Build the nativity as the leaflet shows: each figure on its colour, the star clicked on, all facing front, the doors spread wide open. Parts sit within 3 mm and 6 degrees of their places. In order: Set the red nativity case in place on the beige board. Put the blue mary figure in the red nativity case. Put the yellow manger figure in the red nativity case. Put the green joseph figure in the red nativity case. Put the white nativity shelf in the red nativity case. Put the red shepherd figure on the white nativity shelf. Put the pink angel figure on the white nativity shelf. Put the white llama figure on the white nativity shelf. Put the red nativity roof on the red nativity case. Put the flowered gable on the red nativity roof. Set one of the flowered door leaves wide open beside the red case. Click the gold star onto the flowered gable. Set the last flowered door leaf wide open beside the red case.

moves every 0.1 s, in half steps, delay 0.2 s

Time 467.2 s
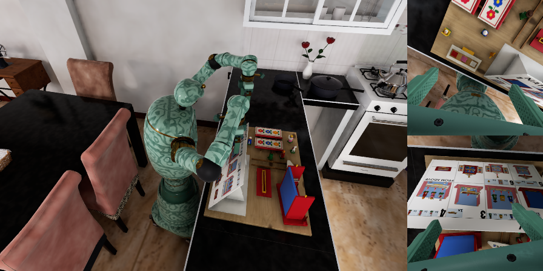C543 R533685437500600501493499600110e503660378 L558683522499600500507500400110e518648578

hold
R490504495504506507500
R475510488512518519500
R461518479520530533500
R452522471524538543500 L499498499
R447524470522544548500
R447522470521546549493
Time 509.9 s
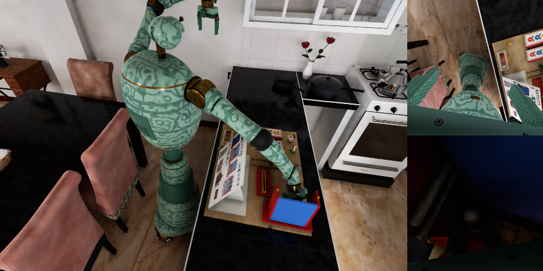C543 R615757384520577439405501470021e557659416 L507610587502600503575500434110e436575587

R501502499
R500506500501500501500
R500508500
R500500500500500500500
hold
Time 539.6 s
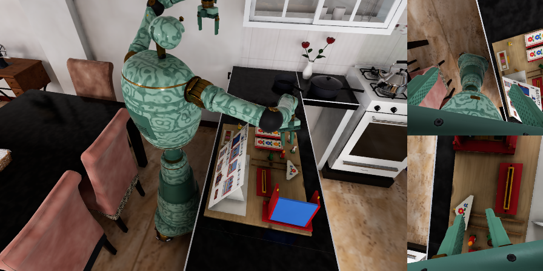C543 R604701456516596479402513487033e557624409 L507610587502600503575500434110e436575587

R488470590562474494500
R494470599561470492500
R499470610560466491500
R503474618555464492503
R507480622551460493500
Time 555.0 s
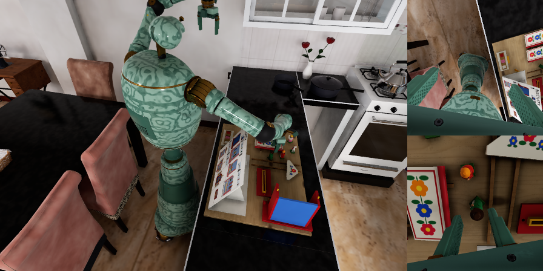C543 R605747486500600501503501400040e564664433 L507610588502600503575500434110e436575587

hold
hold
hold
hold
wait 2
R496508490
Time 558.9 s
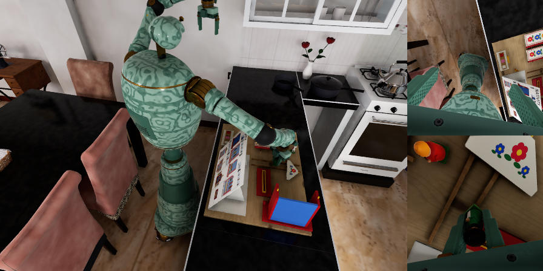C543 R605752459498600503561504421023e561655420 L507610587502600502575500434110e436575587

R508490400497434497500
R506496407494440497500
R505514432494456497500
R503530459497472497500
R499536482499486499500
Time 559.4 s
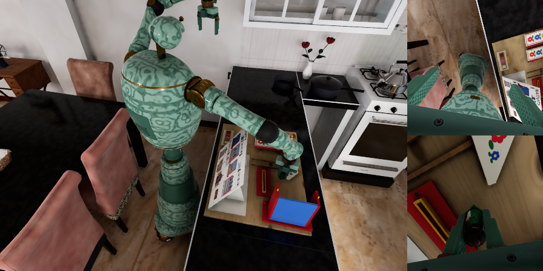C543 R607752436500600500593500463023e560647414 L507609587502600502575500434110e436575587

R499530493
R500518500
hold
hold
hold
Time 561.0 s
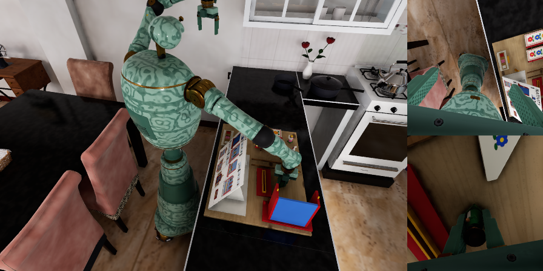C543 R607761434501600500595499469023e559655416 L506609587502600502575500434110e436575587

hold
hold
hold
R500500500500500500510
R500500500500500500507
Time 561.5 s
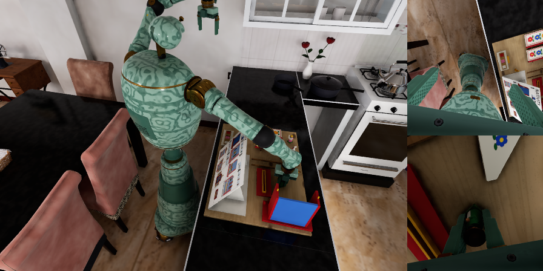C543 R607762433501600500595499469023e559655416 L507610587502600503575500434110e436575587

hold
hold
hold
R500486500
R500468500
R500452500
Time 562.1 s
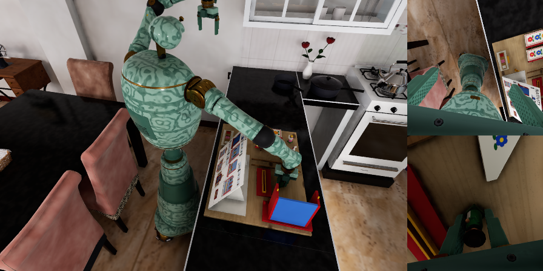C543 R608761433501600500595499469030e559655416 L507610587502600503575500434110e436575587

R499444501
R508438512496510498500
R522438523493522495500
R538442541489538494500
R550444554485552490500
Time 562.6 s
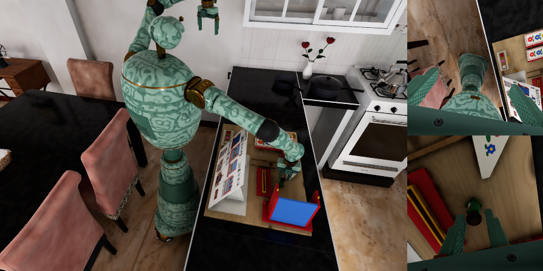C543 R610746436502600497592497462030e560643413 L507609587502600503575500434110e436575587

R553448560484560485500
R549452558482562481500
R541460552481562477500
R534466548483560472503
R524474543484556468500
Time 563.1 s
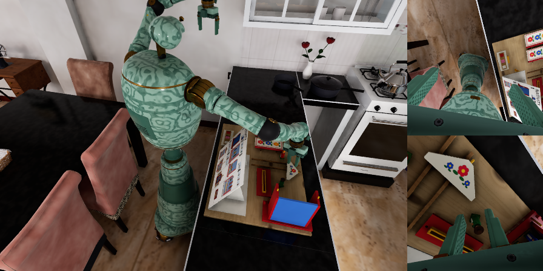C543 R622733450509597479559478423030e564650421 L507610587502600503575500434110e436575587

R514478539483554467500
R506484533484554465500e514516542
R500486527484552463504e515504540
R494486520484548463500e517494536
R487488515486544464500e519482535
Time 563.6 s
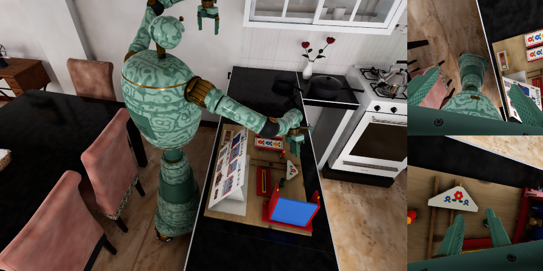C543 R625728459520590460511458410034e567655430 L507609587502600503575500434110e436575587

R479490506486542464500e521474538
R475490496486542464503e520472539
R469496485484544463500e516478537
R466506475485548460500e511488536
R463524463489550459500e507502531
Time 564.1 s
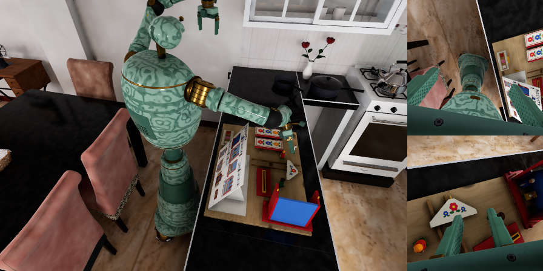C543 R620725460527573437455452425037e572649441 L507609587502600503575500434110e436575587

R465540453494550459503e502512523
R467556446500552459500e499522523
R470568444503552459500e495530521
R474578448509552459500e491540517
R476582451513552464500e484550504
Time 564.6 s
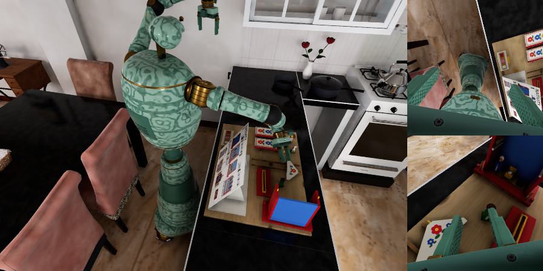C543 R612737448518560422412474459040e573653448 L507609587502600503575500434110e436575587

R479570460512544469500
R484552468511532476500
R491530481506518486500
R495510494503508494500
R499500501
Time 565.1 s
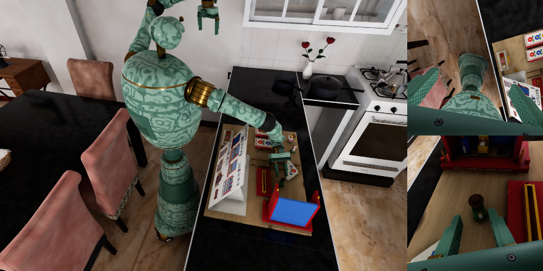C543 R607753438506564423400500492040e569664448 L507609587502600503575500434110e436575587

hold
R499500499
R499508487501502501500
R499518476503504503500
R500524470501504501500
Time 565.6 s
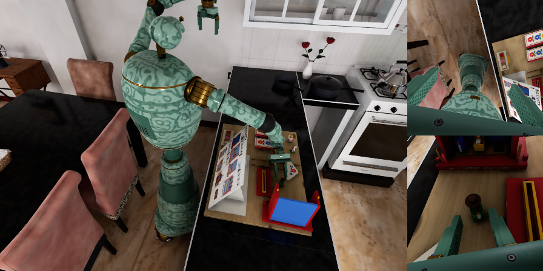C543 R607754438506564423400500493040e569664448 L507610587502600503575500434110e436575587

R498526469
R498520474
R501510486
R500504494
hold
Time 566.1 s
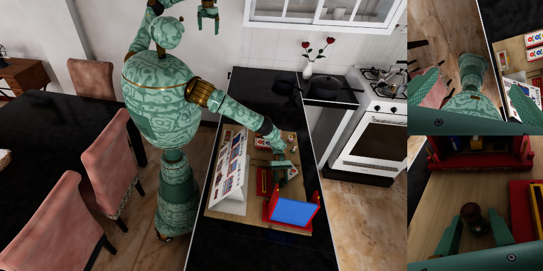C543 R607760431504565424400500495040e567668448 L507610587502600503575500434110e436575587

hold
R500498500501500501474
hold
hold
hold
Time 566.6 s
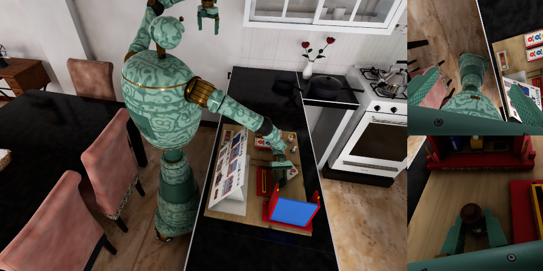C543 R607760431503565424400499495021e567668448 L507610587502600503575500434110e436575587

hold
R499488499
R500474500499502499490
R500466500
R500468500500500500500
R500478500
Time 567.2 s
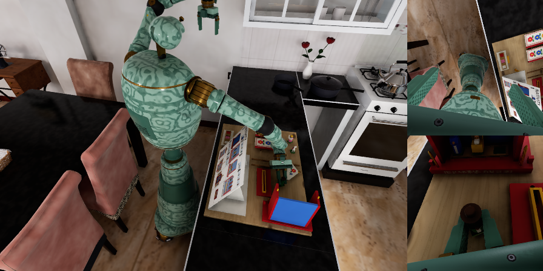C543 R607757431503565424400500495021e568666446 L507610587502600503575500434110e436575587

hold
hold
hold
R483490467500516500500
R466482431500534500500
R451476398500550500500
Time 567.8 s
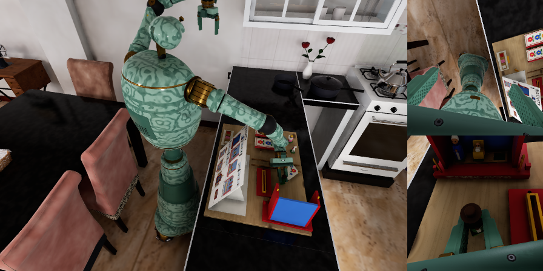C543 R607753431503565424400499496021e569662442 L507610587502600502575500434110e436575587

R446474386497556500500
R454474401497550500500
R466480431499538501500
R480488464500520500500
R493496487500508500500
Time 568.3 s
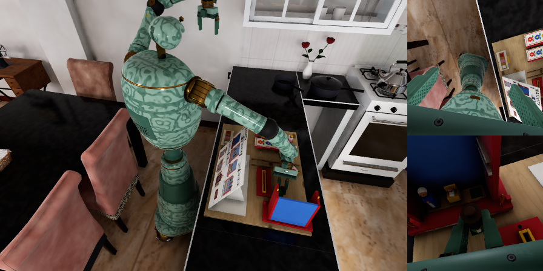C543 R595747406471564429407500538021e566657429 L507609587502600503575500434110e436575587

hold
hold
R495506486
R490512468
R486516458
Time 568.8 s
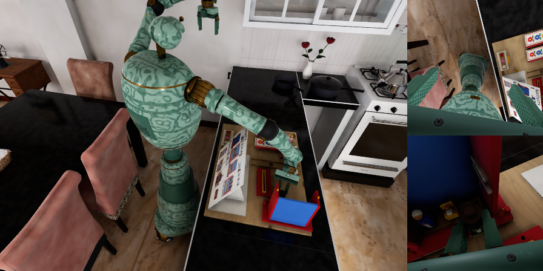C543 R594747403466564431410499544021e566657429 L507610587502600503575500434110e436575587

R486518456
R487516457
R490512466
R494506481
hold
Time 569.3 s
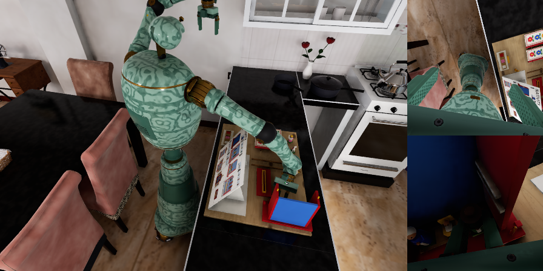C543 R590751392466564431410499544021e563660426 L507609587502600503575500434110e436575587

hold
R500500500
R499502499
R497506497
R496506496
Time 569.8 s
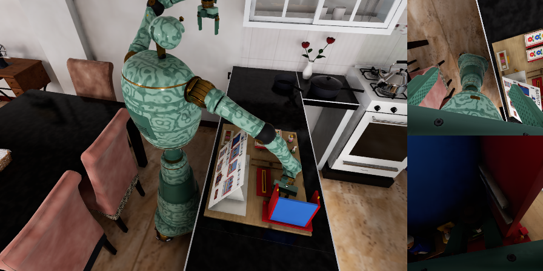C543 R590752390466564431410500544021e563660426 L507610587502600503575500434110e436575587

R494508497499498499500
R494508497
R497508497
R497506497
R497508497
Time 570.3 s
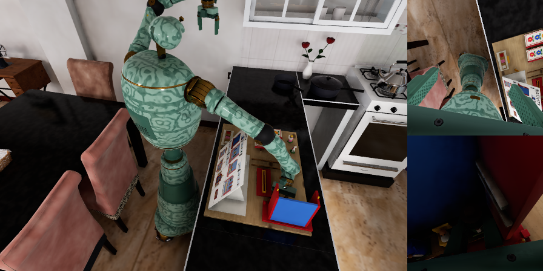C543 R589754389467564430410500543021e563662427 L507610587502600503575500434110e436575587

R499510499
R500510500
R500508500
R500506500
R500500500
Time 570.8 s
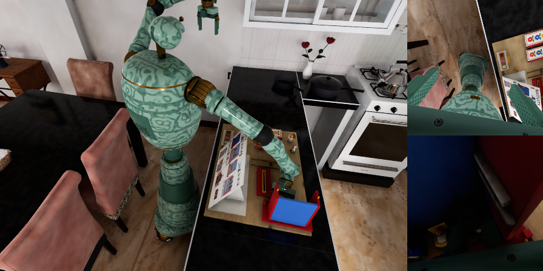C543 R589757389467564430410500543021e562665428 L507610587502600503575500434110e436575587

hold
hold
hold
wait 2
R499500499500500500510
R499500499500500500507
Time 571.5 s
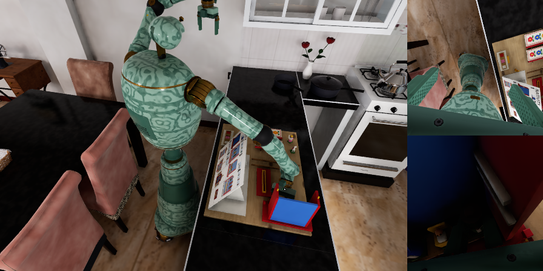C543 R589757389467564430410500543021e562665428 L507610587502600503575500434110e436575587

hold
R504492507
R509482519
R514470533
R518460543
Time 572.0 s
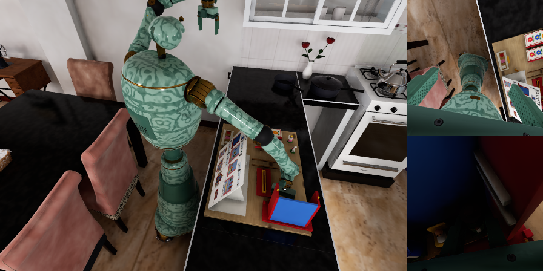C543 R590756390467564430410500543028e563664428 L507610587502600503575500434110e436575587

R523452555501498501500
R526450566504494504500
R523460580509484513500
R516476591516472526500
R509488601521460535500
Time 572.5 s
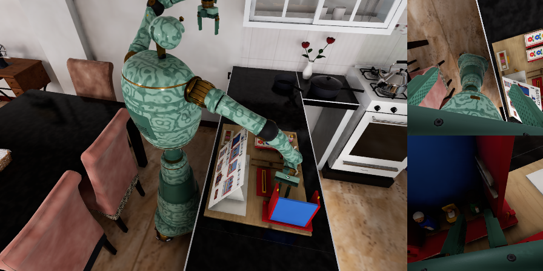C543 R595745404468565431408497539028e566655429 L507610587502600503575500434110e436575587

R503494603524454538503
R499496605524450538500
R496498605524450538500
R492496603524450538500
R489494603526450536504
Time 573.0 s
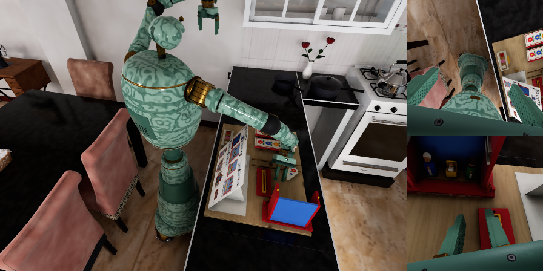C543 R597742431475570433407464498031e570654436 L507610587502600503575500434110e436575587

R485494604526448536500
R481494603524448535500
R478494602521448535500
R475494600523446533505
R472496599523446533500
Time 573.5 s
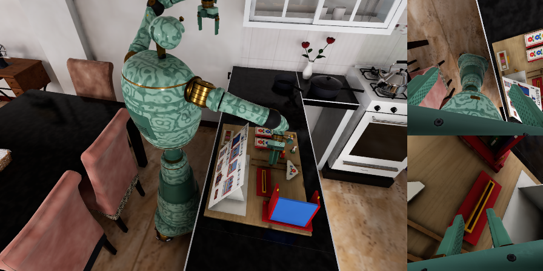C543 R593740458481577439436444448035e572653446 L507610587502600503575500434110e436575587

R467496599521446532500
R462498600520444530500
R460498598522444529505
R457500595522444529500
R453500593520444528500
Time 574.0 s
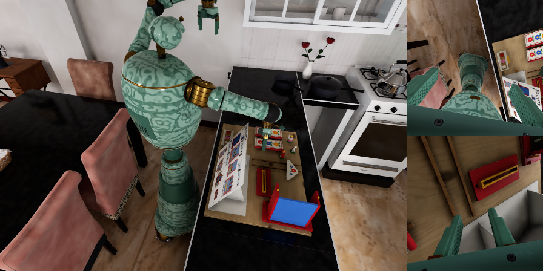C543 R585740485487584447489446417045e574654458 L507610587502600503575500434110e436575587

R448504591520442528500
R443506588520442525505
R439508587520440525500
R435510582519440523500
R431514578520440522500
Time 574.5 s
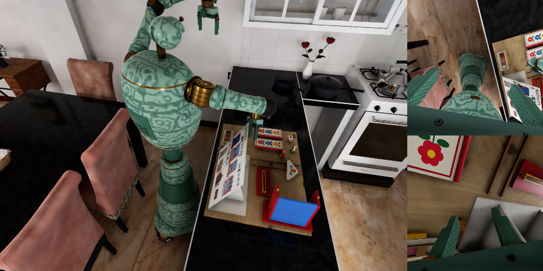C543 R572740509492590457546465418050e572656471 L507610587502600503575500434110e436575587

R424518574520440522504
R421522568521440519500
R420526561519440518500
R427526548518448516500
R443520536514460512500
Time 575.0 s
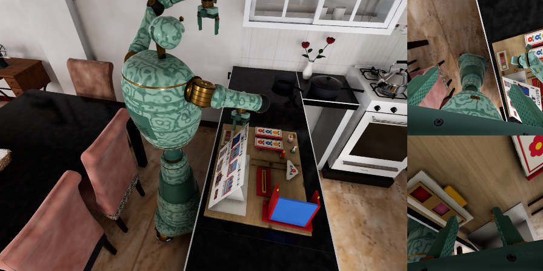C543 R553745529495595470588490453054e568661484 L507610587502600503575500434110e436575587

R465512521510476507500
hold
R497500500501498501500
hold
hold
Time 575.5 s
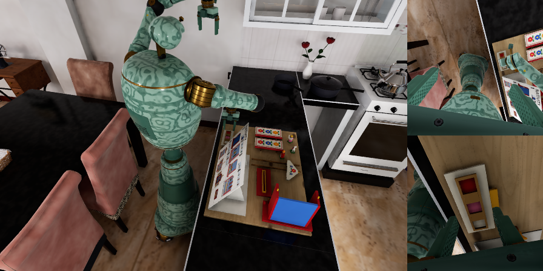C543 R543749536495597477597500477054e565663487 L507610587502600503575500434110e436575587

R496506493
R492514483499500499500
R491530476
R492544477
R494548481
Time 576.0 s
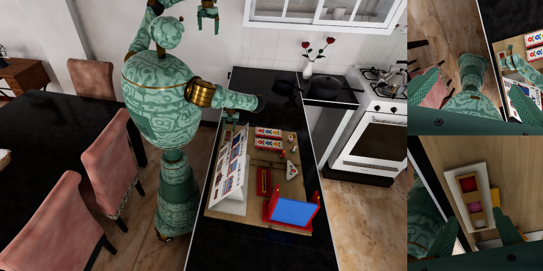C543 R542751534495597476597499478054e565665486 L507610587502600502575500434110e436575587

R496542487
R497530491
R499516496
R499506499
hold
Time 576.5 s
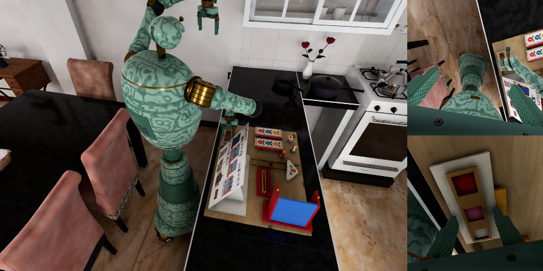C543 R541762530495597476597499477054e562670485 L507610587502600502575500434110e436575587

R499500499500498500477
hold
hold
hold
R500498500500500500492
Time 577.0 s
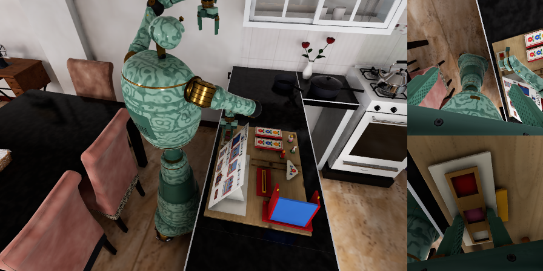C543 R541762530495597476598500478036e562670485 L507610587502600503575500434110e436575587

R500484500
R500470500
R500466500
R499470499
R500482500
hold
